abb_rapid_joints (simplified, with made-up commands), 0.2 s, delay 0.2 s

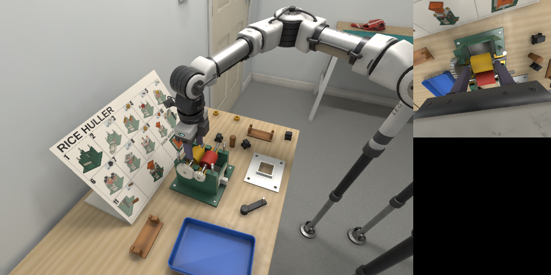R joints 49 95 -97 99 -87 83 -111, 759 -2 141, -1 -1 -100, -34 -94 1, 56. Torso joints 654. Base. Camera 669 437 614, 8 -71 -69, -100 -9 -2
MoveAbsJ [49.2,94.6,-96.8,99.2,-86.5,83.0,-110.8], v10, fine, tool0;
g_MoveTo 55.5;
Set_torso [653.5];
Set_base [0.0,0.0,0.0];

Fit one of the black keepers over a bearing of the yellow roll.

MoveAbsJ [54.4,98.4,-93.4,101.6,-82.4,85.4,-99.5], v200, fine, tool0;
g_MoveTo 41.5;
Set_base [0.0,-0.2,0.0];
